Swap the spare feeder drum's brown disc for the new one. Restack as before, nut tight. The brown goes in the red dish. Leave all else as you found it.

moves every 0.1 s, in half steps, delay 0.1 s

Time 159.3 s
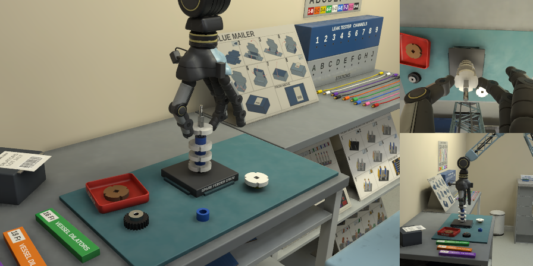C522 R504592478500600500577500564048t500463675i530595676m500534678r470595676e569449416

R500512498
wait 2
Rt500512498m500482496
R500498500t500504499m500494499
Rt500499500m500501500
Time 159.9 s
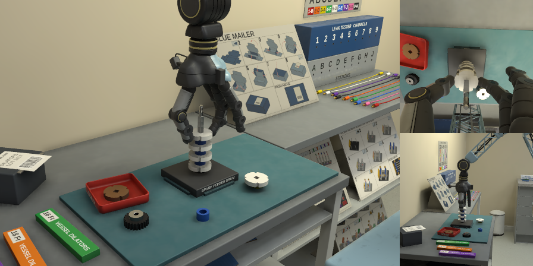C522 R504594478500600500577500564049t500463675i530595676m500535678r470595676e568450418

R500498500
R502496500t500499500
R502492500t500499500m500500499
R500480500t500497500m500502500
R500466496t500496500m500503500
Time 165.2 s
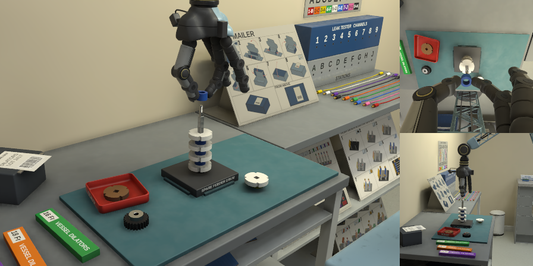C522 R504571478500600500577500564020t500477675i530600675m500520677r470600675e576444408

R500504500
hold
hold
hold
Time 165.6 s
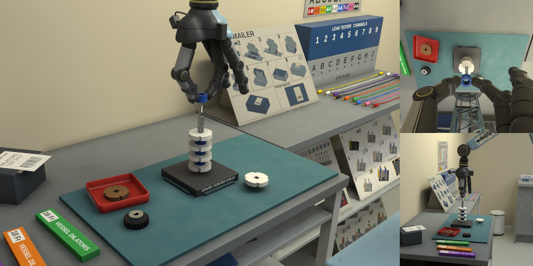C522 R504572478500600500577500564020t500477675i530600675m500520677r470600675e575444408

R500504500
R502510500
R502518500
R502522500
R500524500
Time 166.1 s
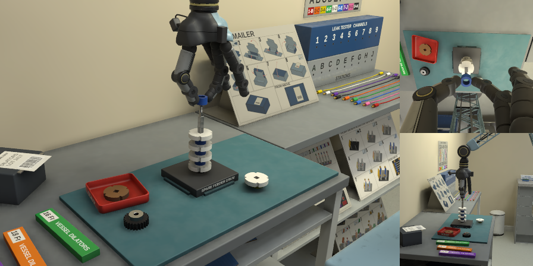C522 R504574478500600500577500564020t500477675i530600675m500520677r470600675e574445409

R500524500
R500526500e497506516
R500526500
R500528502
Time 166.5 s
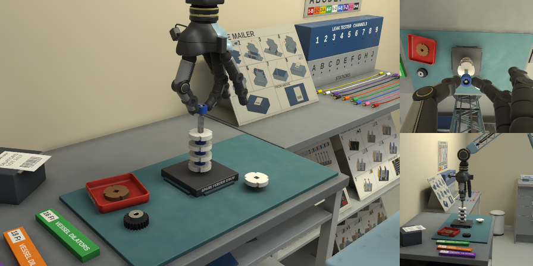C522 R504580478500600500577500564020t500477675i530600675m500520677r470600675e573446412

R500530500
R500536500
R502538500
R500530500
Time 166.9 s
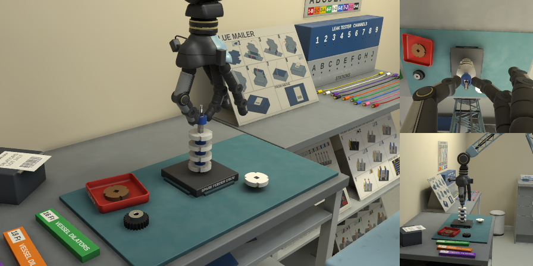C522 R504586478500600500577500564020t500477675i530600675m500520677r470600675e571447414

R500520500
hold
hold
hold
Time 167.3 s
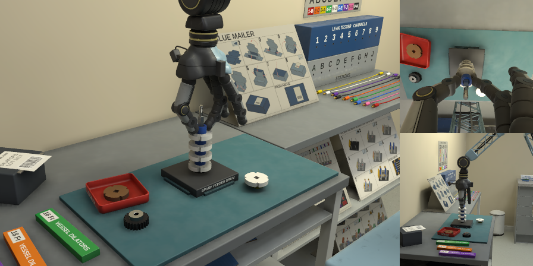C522 R504590478500600500577500564020t500477675i530600675m500520677r470600675e570449416

Rt500508498m500488496r500499500
R500500500t500503499m500496499
Rt500499500m500501500r500501500
R500498500r500501500
Rt500499500
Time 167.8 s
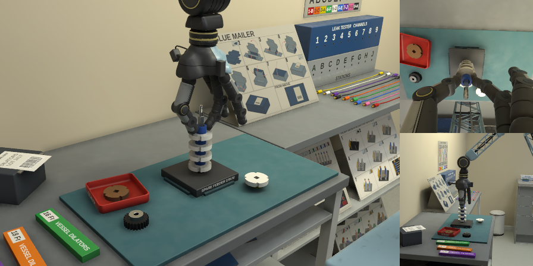C522 R504590478500600500577500564023t500475675i530600675m500522678r470600675e570449416

R500494500t500499500m500500499
R500480500t500497500m500503500
R500460500t500492500i500508495m500508500r500508495
R500436500t500489500i500514491m500512500r500513492
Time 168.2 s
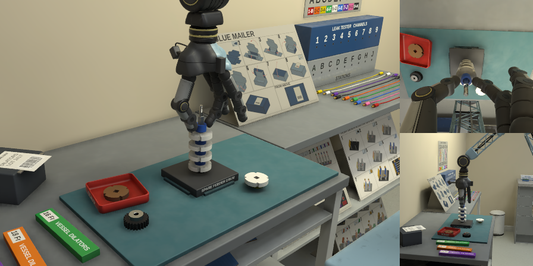C522 R504586478500600500577500564029t500472675i530601674m500525677r470601674e571447414

R506422499t500487500i500515490m500512500r500514491
R529440491500498500500t500487500i500515490m500512500r500513490
R554472485t500488500i500512491m500512500r500511491
R570514480t500488500i500509493m500512500r500510492
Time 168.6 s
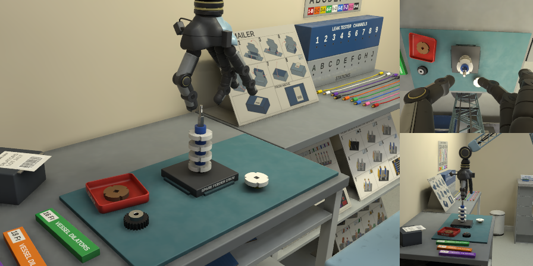C522 R510574476500600500576500565058t500458675i530619661m500540677r470617663e578443406

R574546479t500488500m500512500
R572566479500498498500i500502498r500503497
R570570480r500501499
R564574482r500501499
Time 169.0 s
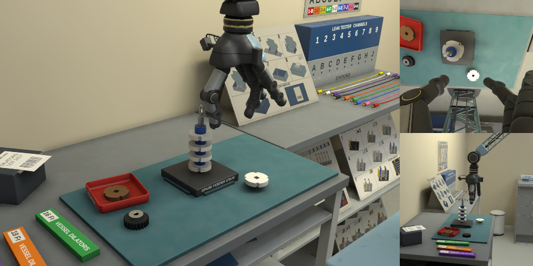C522 R525586472500600500576500565080t500448676i530623658m500551677r470622659e582442404

R560578483i500502498r500504496
R547580486500498500500i500503497r500504497
R533576489
R521566494r500502498
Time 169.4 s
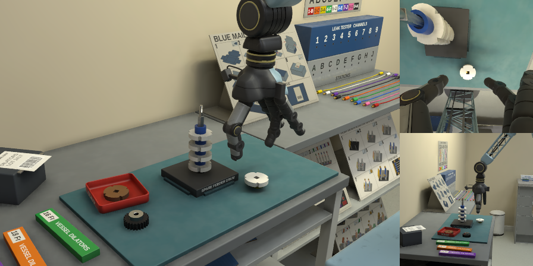C522 R534601469500600500575500566081t500447675i530622659m500551677r470624658e581443408

R510554497500500500500
R504538500
R500524500
R500512500
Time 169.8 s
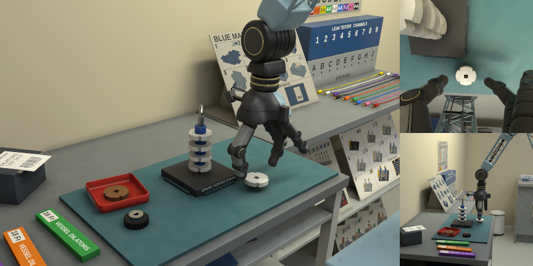C522 R536611468500600500575500566081t500447675i530622659m500551677r470625656e576447416

R500504498
hold
hold
R500514500500498500500t500502500i500503498m500498500e499506516
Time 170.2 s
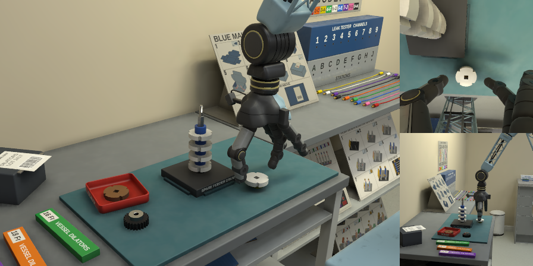C522 R536612468500600500575500566081t500447675i530622659m500551677r470625656e576447416

R500526502t500506500m500494500
R502528502500498500500t500509500m500491500
R500518500500498500500t500511500m500489500
R500508498t500512500m500489500
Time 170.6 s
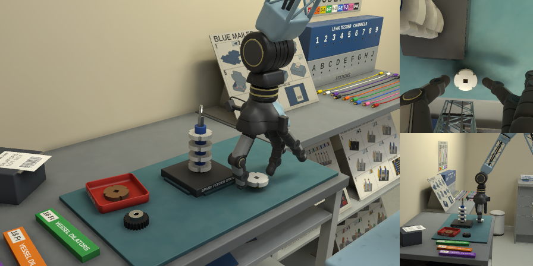C522 R537617468500600500574500567066t500454676i530624657m500543678r470625656e574449421

Rt500512500m500489500
Rt500512500m500489500
Rt500502500i500499501m500497500r500499501
R500500500t500505498i500495504m500488497r500494505
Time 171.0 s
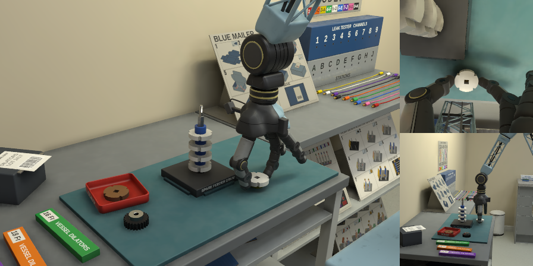C522 R536617468500600500574500568050t500463676i530624657m500536678r470625657e574449421

R500498500t500511497i500493506m500479494r500493506
R500482500t500514496i500492506m500477493r500493506
R500462500t500516496i500492506m500476493r500492506
R496436502t500517496i500492506r500492506
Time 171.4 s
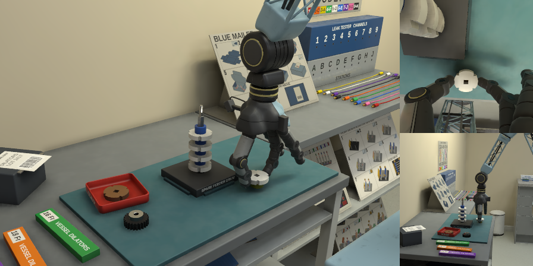C522 R536613468500600500574500568048t500463675i530616664m500534677r470617664e576448418

R490418503t500516496i500492505r500492506
R477408506500502500500i500492505r500492505
R465406509i500492505r500492505
R451412514i500492505r500493504
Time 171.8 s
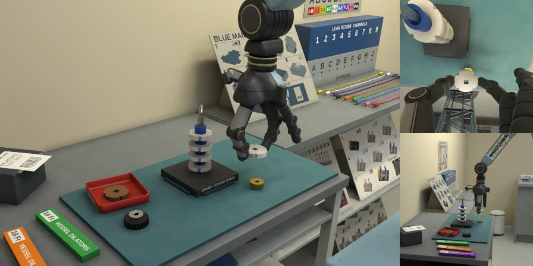C522 R532595469500600501574500567048t500463675i530606670m500534677r470607670e582443406

R440418517i500492505r500493504
R432426520i500491504r500494503
R428432521498502500500
R430442522i500496502r500496502
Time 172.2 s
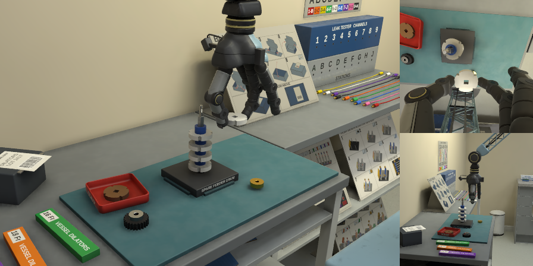C522 R519579473500600500575500566048t500463675i530596675m500534677r470599674e581442404

R434452520r500496502
R442466517
R451480514500502500500
R467498509
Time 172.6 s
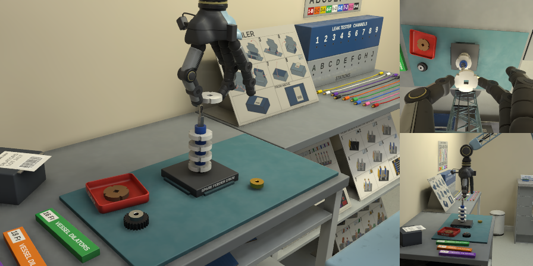C522 R507571477500600500575500566048t500463675i530595676m500534677r470596676e578443406

R483508506
R496512502
R498508502
hold
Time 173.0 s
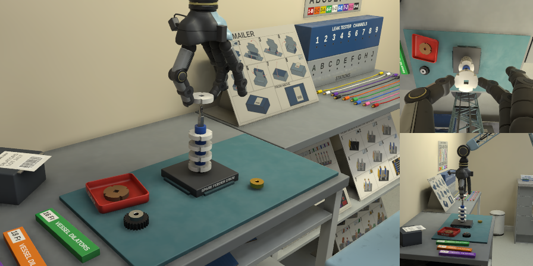C522 R504573478501600500576500565048t500463675i530595676m500534677r470596676e575445408

R500500500
hold
hold
R502504500500502500500
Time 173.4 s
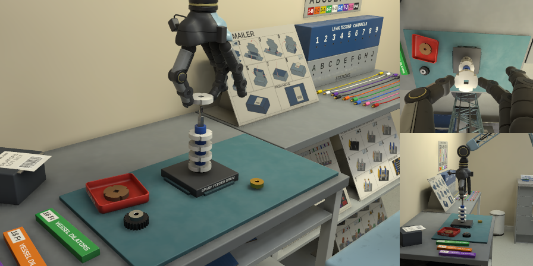C522 R504573478500600500576500565048t500463675i530595676m500534677r470596676e575445409

R504510500
R502518500500502500500
R500522500
R500526500
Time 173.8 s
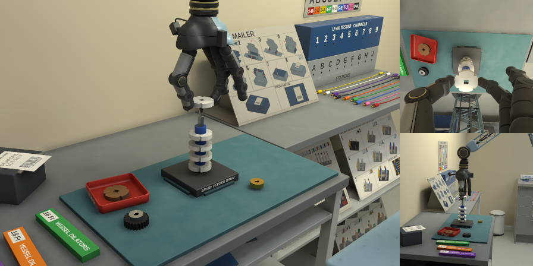C522 R504576478500600500577500564048t500463675i530595676m500534677r470596676e574445410

R500526500
R500526500e499506516
R500526500
R502528502
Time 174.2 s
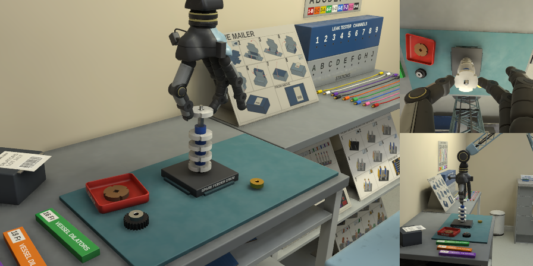C522 R504581478500600500577500564048t500463675i530595676m500534677r470596676e573446412

R500528500
R500526500
R500520500
R500510500
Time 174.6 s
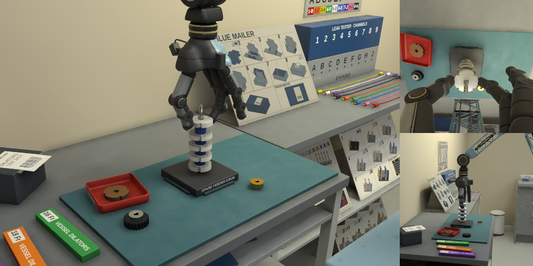C522 R504587478500600500577500564048t500463675i530595676m500534677r470596676e571448415

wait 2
Rt500512498m500482496r500499500
R500498500t500504499m500494499
Rt500499500m500501500r500501500
R500498500r500501500
R500496500t500499500
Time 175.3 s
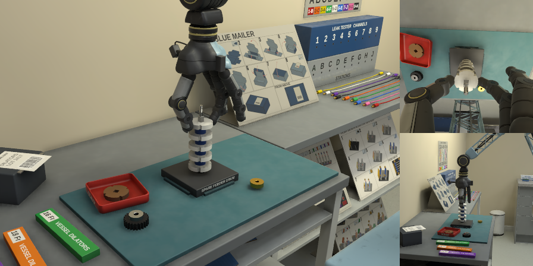C522 R504588478500600500577500564050t500462676i530595676m500535678r470595676e571448415

R502492500t500499500m500500499
R502478500t500497500m500502500
R500460498t500496500m500503500
R493436487
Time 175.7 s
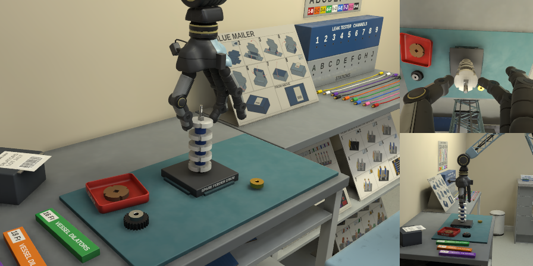C522 R504584478500600500577500564054t500460676i530595676m500537677r470596676e572447413

R484424474t500498500i500514492m500502500r500514492
R468432451i500519489m500502500r500520487
R454454430i500520488r500520487
R443480416i500517488r500515489
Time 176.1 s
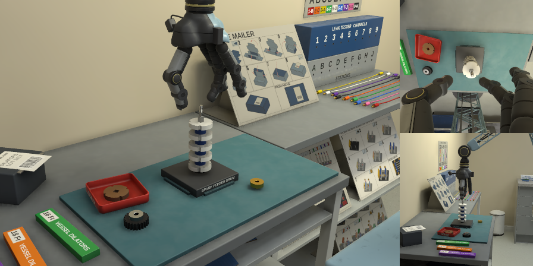C522 R500570471500600500577500564059t500457676i530609669m500540678r470610668e576443404

R442498412i500511491r500510493
R444512412i500507494r500507495
R444520412i500504497
R444532414r500501499
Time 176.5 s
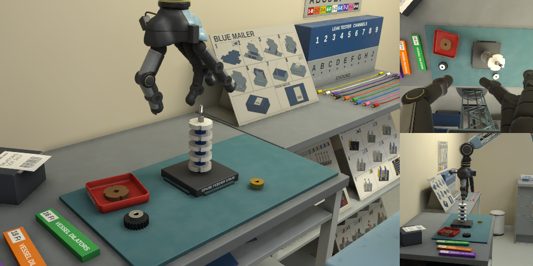C522 R489570455500600500577499564059t500457676i530622659m500540678r470623658e573443401

R447542419i500501499r500501499
R454558428
R460570438r500503497
R468584453
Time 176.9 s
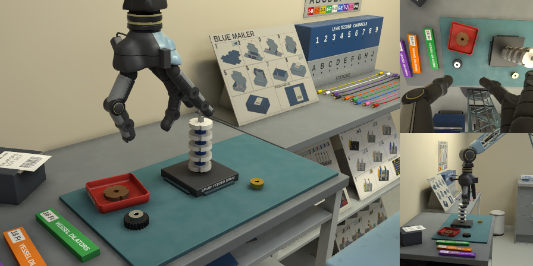C522 R477581437501600500577499564059t500457676i530624657m500540678r470623659e563446401

R479594468e447526527
R491596485
R498590496
R500576500
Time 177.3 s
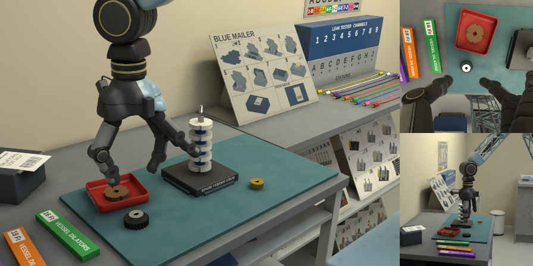C522 R473600431501600500576499564059t500457676i530625657m500540678r470622659e551452406

R502560500
R502542500
R500526500
R500512500
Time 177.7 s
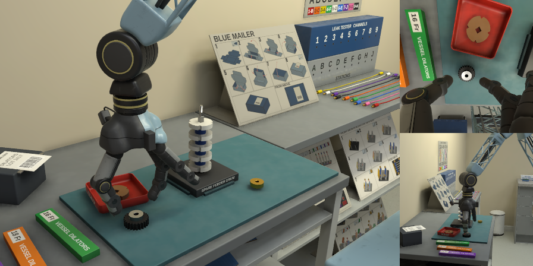C522 R473612431501600500576500564059t500457676i530625657m500540678r470622659e546456409

hold
hold
hold
R502520502t500501500m500498500r500502498
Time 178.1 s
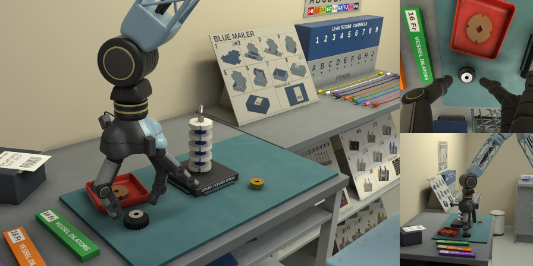C522 R473613431500600500576500564059t500457676i530625657m500540678r470622659e546456409

R502536504t500506499i500496503m500490499r500500499
R502538504t500502500i500500501m500497500r500502498
R500524502t500500501i500501499m500502501r500505496
R502512498t500498501m500505501r500505496
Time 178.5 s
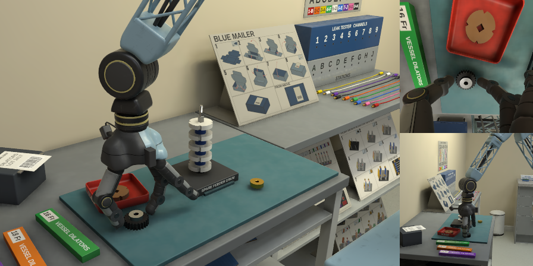C522 R473619431501600500576500564051t500460675i530623658m500535677r470620662e542459411

Rr500504496
hold
Rm500504501r500502498
Rt500501500m500500501r500503497
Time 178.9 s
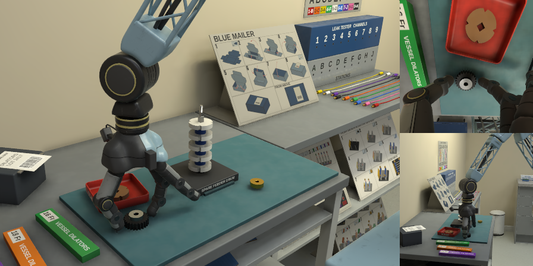C522 R473619431500600500576500564054t500460676i530625657m500537678r470622660e542459411

Rt500505500m500496500
Rt500509500m500492500
Rt500512500m500489500
Rt500503499i500499501m500495499r500503497
Rt500508498i500495504m500488497r500500499
Rt500513496i500493506m500480494r500496503
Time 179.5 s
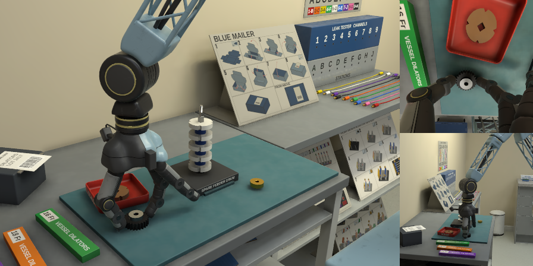C522 R473619431500600500576500564045t500464676i530625657m500533678r470621660e542459411

Rt500515496i500492506m500479494r500494505
R502498502t500516496i500492506m500479494r500494504
R502482502i500492506r500496503
R500458500i500492505r500496502
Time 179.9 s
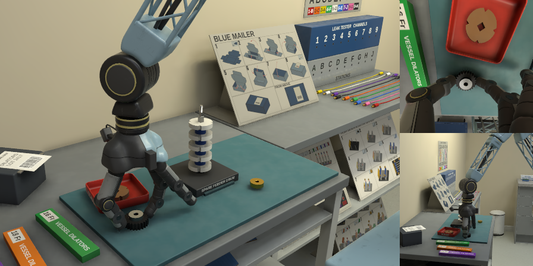C522 R473619431500600500576500564042t500465676i530616663m500531677r470613667e542459411

R500426498i500492505r500495503e546470484
R502404500i500492505m500478493e560462479
R505392507i500492504r500494504
R507388513i500492504r500494503
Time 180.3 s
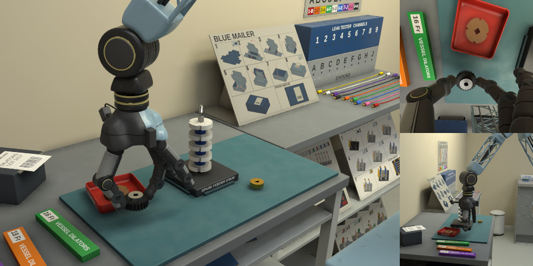C522 R473606431500600500577500564042t500465676i530607670m500531678r470607670e550453408

R516392526i500493504
R525400538
R535412555i500495503r500496502
R544426566
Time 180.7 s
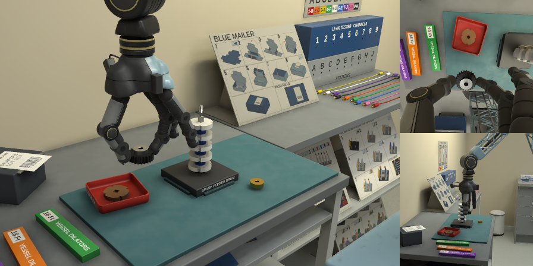C522 R476584436500600500577500564042t500465676i530598674m500531678r470601674e564446402

R551442579r500495502
R556456588
R558472592
R560480592
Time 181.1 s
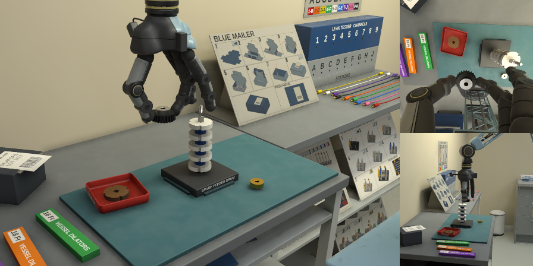C522 R487571452500600500577500564042t500465676i530595676m500531678r470596676e573443400

R558488588
R555494583
R544502570
R535508555
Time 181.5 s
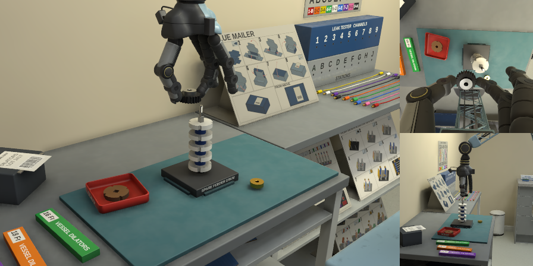C522 R500568472500600499577500564042t500465676i530595676m500531678r470595676e576444405

R523514534
R510518517502498500500
R503514506
R502508500
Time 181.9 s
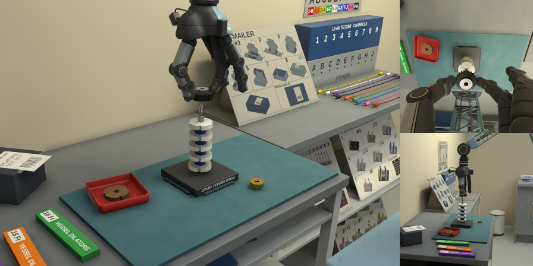C522 R504571478500600500576500565042t500465676i530595676m500531678r470595676e576444408

hold
hold
hold
R498504500
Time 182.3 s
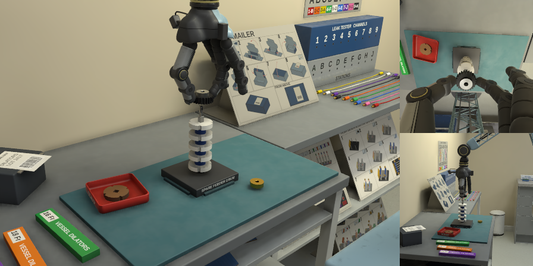C522 R504572478500600500576500565042t500465676i530595676m500531678r470595676e576444408

R498512500
R498520500
R500524500
R502526500
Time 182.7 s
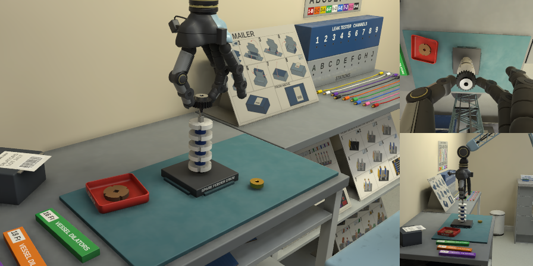C522 R504575478500600500576500565042t500465676i530595676m500531678r470595676e575445409

R502528500e496506518
R500528500
R500526500
R498524500
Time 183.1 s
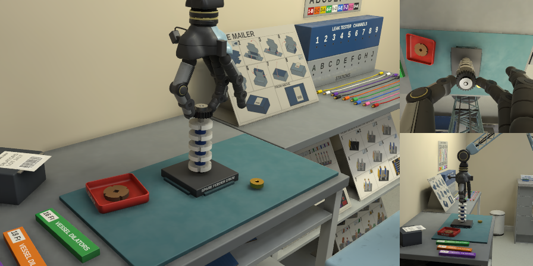C522 R504581478500600500576500565042t500465676i530595676m500531678r470595676e573446413

R500520500
R502512500
hold
hold
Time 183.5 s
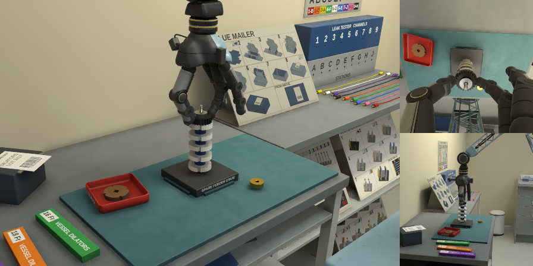C522 R504584478500600500576500565043t500465676i530595676m500531678r470594676e572447414

Rt500511497m500483495r500499500
R500500498t500504499m500494499r500499500
Rt500499500m500501500r500501500
R500498500r500501500
Rt500499500
R502494500t500499500m500500499
R502478498t500497500m500502500
R504462498t500493500i500510495m500507500r500509495
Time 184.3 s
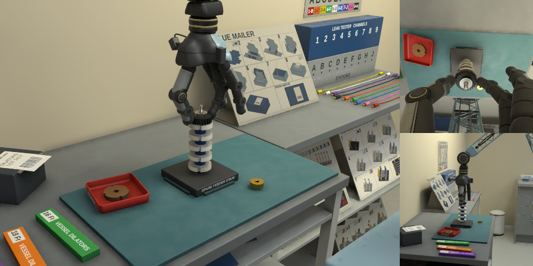C522 R504583478500600500576500565047t500463676i530595676m500533678r470596676e572447413

R527460490i500517491r500517491
R554472485t500496500i500520488r500517490
R574502477i500516489r500516489
R583534475i500513490r500513490
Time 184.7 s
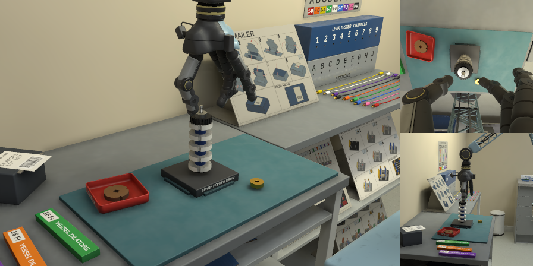C522 R510576476500600500576500565058t500458676i530610668m500539678r470610668e578444407

R581558475i500510492r500510492
R576568479r500506495
R566576480r500503497
R554584483500502498500
